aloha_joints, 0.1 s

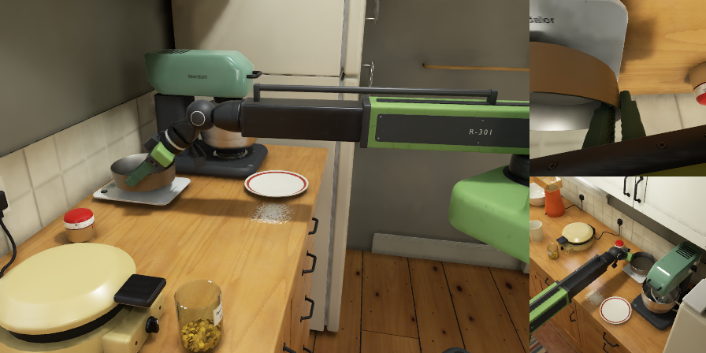R joints -49 240 3 -42 -12, 670 721 990, 47 58 -67, -83 54 -11, 10. Torso joints 661. Camera -339 957 1417, 78 -49 -39, -53 -85 -1
[-0.852, 0.240, 0.048, -0.731, -0.216, 0.09, 0.661]

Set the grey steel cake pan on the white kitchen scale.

[-0.851, 0.239, 0.048, -0.724, -0.218, 0.00, 0.639]
